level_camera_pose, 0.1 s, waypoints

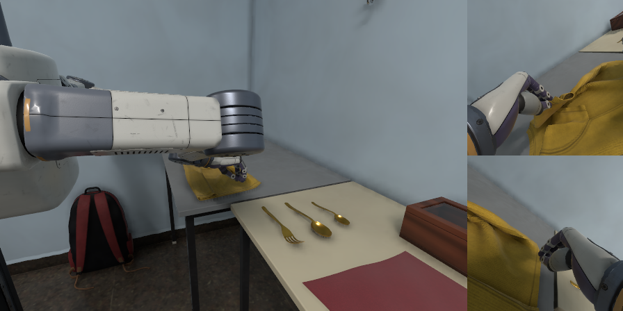R 10 313 736, 38 89 25, 80 -45 39, 0, tips 14 43 123, 22 52 126, 4 50 125, -13 51 122, -28 53 109. L -126 266 989, 49 87 -5, -86 48 -18, 0, tips 15 -39 125, 23 -51 126, 4 -51 126, -13 -47 122, -27 -49 109. Camera 1142, 0 31 95, 100 0 0
R502578434538589525580455539000t500500500i500500500m500500500r500500500l500500500 L468567497549587495414548482000t500500500i500500500m500500500r500500500l500500500

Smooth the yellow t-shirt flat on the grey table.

R502579434540588527577452542000t501502499i499498500m500499499 L467569497551586497415550484000t504467484i496519491m501508496
